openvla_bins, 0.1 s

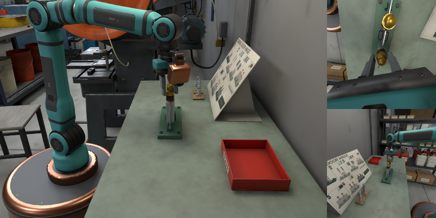R 23 -66 949, 3 90 43, 94 -17 30, 37. Camera 498, -2 -91 -42

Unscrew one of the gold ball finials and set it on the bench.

128 128 128 129 166 147 85
